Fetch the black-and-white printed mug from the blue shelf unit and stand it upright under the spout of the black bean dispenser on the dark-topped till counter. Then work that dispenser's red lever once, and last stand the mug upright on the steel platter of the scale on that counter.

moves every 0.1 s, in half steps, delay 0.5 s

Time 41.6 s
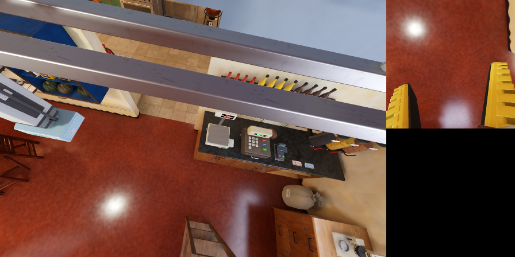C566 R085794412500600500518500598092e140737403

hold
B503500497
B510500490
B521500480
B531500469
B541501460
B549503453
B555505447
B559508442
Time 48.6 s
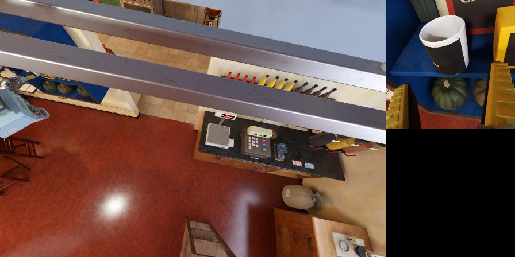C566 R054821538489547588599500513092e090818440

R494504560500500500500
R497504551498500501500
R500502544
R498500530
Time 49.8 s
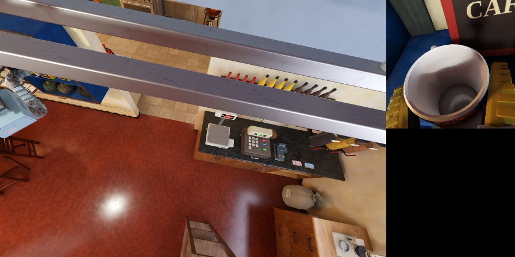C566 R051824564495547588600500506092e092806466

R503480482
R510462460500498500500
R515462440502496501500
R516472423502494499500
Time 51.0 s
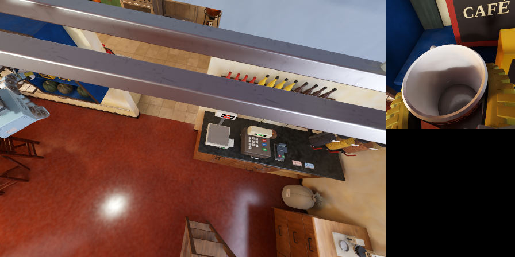C566 R055814541484547587598501518076e092813444

R593488477
R592486479
R576488481e516492491
R556492487
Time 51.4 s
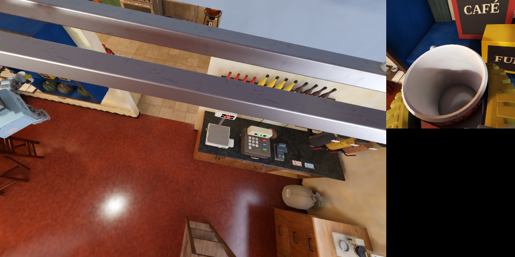C566 R066808524471547583594501533076e094813426

R535492492
hold
hold
hold
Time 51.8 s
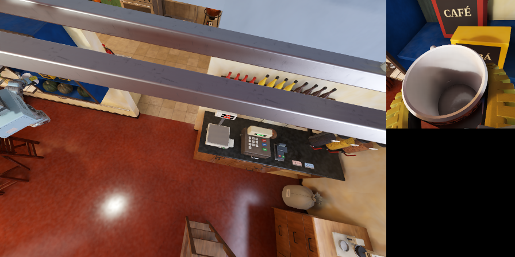C566 R086805518470547583594500534076e098811421

hold
B498498500
B493495500
B487492500
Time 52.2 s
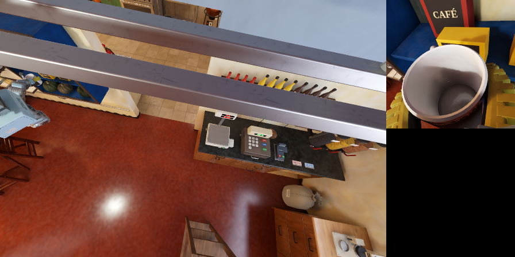C566 R094804516471547583594500533076e100810420

B482488501
B478485501
B472482501
B467479501
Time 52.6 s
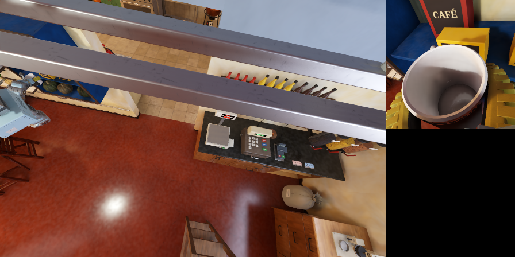C566 R095804516471547583594500533076e100810420

B463475501
B459473501
B455471501
B452469501
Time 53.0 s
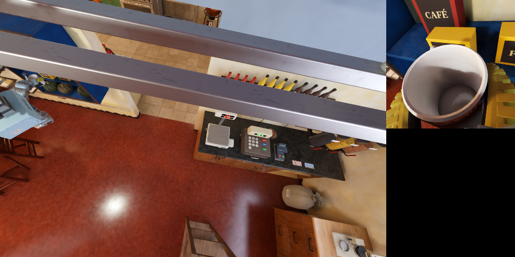C566 R104804514471547583594500533076e109810419

B449467501
B446465501
B443464501
B442462502
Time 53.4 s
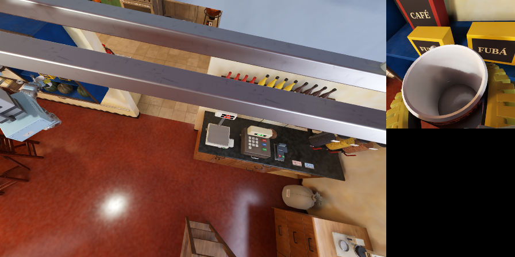C566 R124804510470547583594500534076e128810415

B442462502
B440462501
B440462501
B441462501
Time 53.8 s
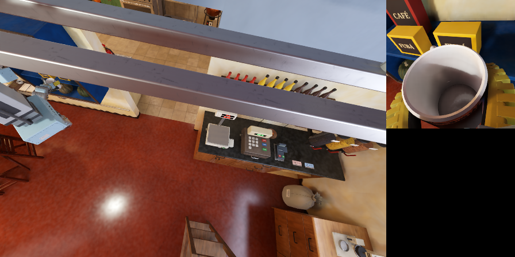C566 R151804504470547583594500534076e154810409

B442462502
B443464502
B444465501
B446466501
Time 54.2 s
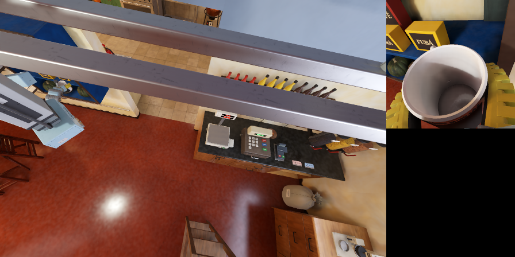C566 R182804498470547583594500534076e185810403

B449468501
B453471501
B457473501
B461475501
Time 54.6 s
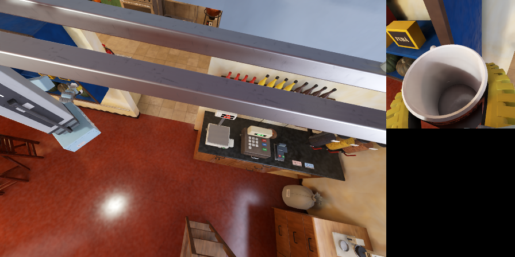C566 R211804492469547583594500535076e215810397

B465478501
B469481501
B474484501
B480487501
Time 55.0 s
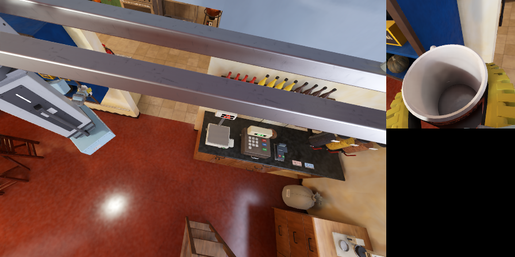C566 R236804487469547582594500535076e241810392

B485490500
B490494500
hold
B498499499
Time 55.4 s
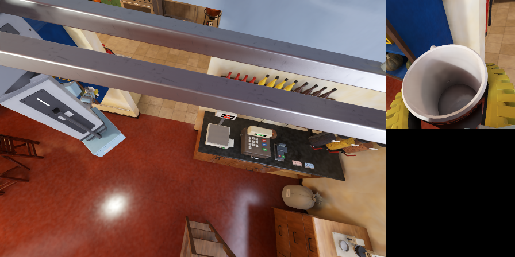C566 R254804483469547582593500536076e260810388

B496497496
B491494493
B486492490
B482489486
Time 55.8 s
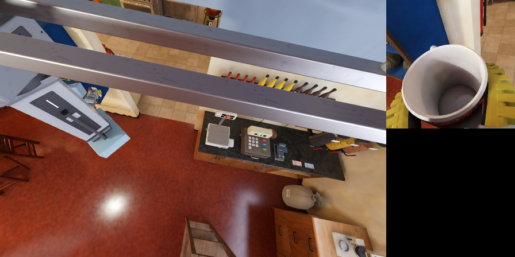C566 R260804482469547582593500536076e268810386

B479486483
B475483480
B472481478
B469478475
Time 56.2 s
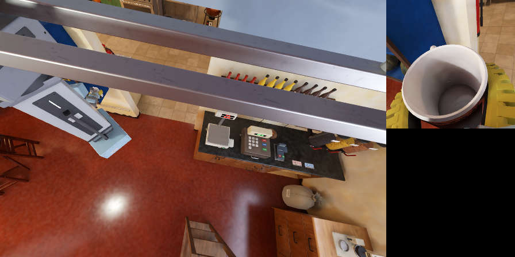C566 R265804483470547583594500534076e271810387

B466474472
B462471470
B460468468
B459465465
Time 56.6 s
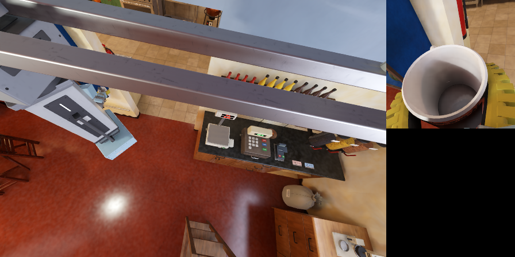C566 R286804486475547584596500529076e285810390

B457462463
B455458462
B454454461
B454451459
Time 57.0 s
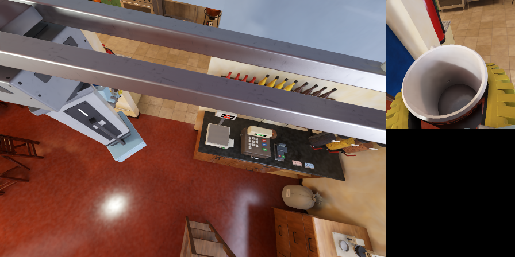C566 R319804490482547586598500520076e309810394

B455449458
B456446457
B456444457
B457441456
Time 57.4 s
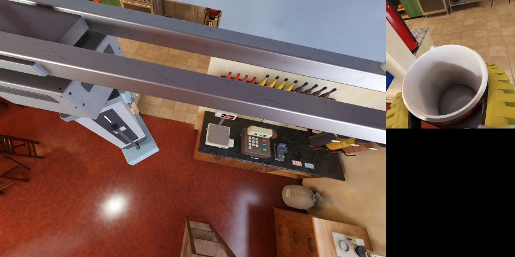C566 R365804493492547588600500509076e342810398

B460439456
B462439456
B465439457
B467438458
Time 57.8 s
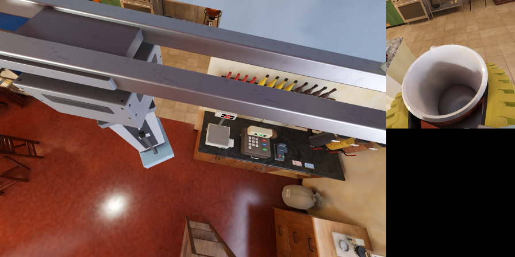C566 R418804493504547588600500496076e382810402

B470438458
B473439459
B476441461
B479443462
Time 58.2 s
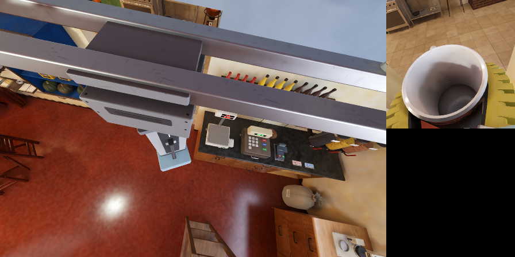C566 R474804490516547587598500482076e426810404

B481446464
B484448466
B487451468
B489455470
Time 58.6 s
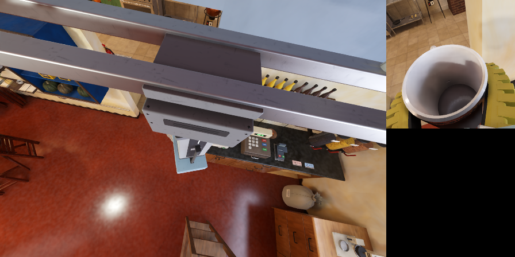C566 R527804485527547584595500470076e469810405

B491458473
B492462475
B494467478
B496472481
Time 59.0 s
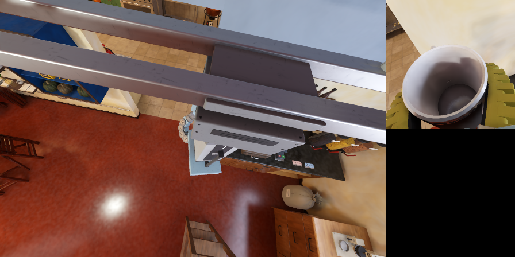C566 R572804478536547581591500459076e506810404

B496476484
B497481487
B499485490
B500490493
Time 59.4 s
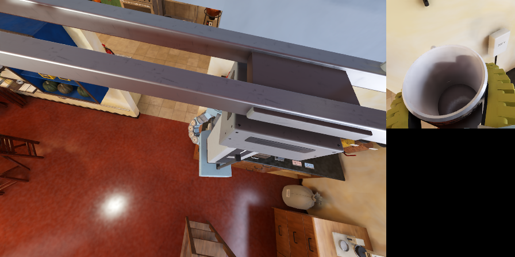C566 R605804471543547577588500452076e534810403

B499495497
B499498499
B500496497
B499491494
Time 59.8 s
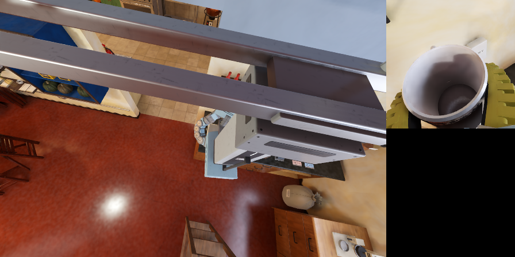C566 R623804467546547575585500448076e551810402

B499486491
B499481487
B498477484
B498473481
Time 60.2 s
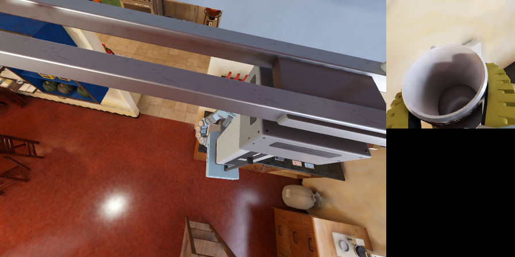C566 R627804466547547575585500447076e555810402

B498468479
B499463476
B500459473
B500456471
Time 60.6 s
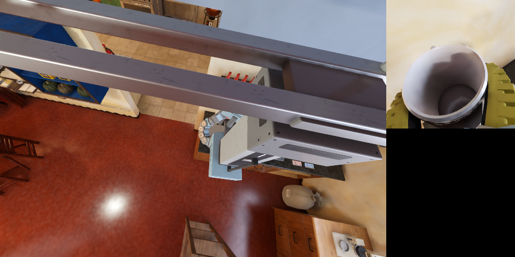C566 R639804463549547573583500444076e564810401

B501452469
B502448466
B504443464
B506441462
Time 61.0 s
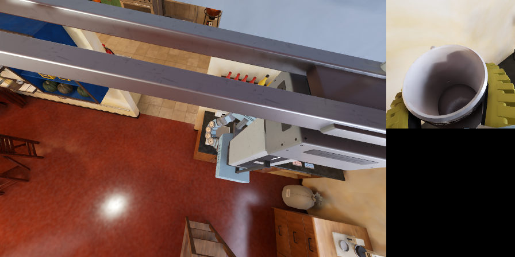C566 R665804455554547569579500438076e584810399

B508438461
B511436459
B513434458
B515432457
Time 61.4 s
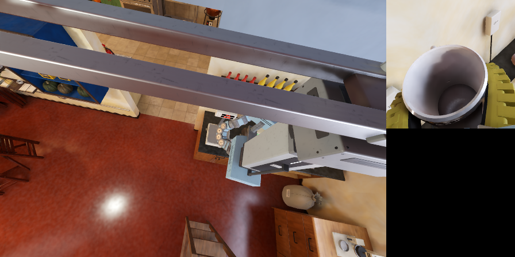C566 R703804443561547564572500431076e616810395

B518431457
B520431456
R500498500 B523431456
B526432456
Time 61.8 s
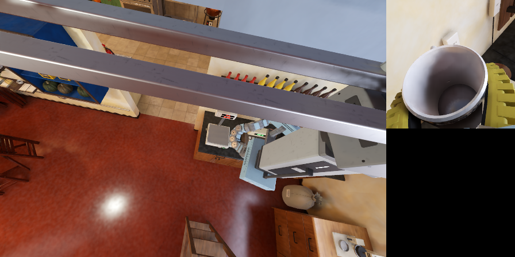C566 R750804425568547556563500422076e656810389

B528433456
B529435456
B531437457
B533440458
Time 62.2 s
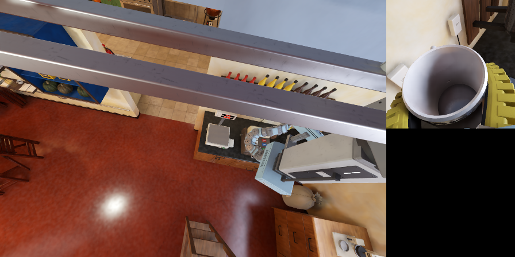C566 R800804403575547546552500415076e701810379

B533443459
B533446461
B534450462
B534453464
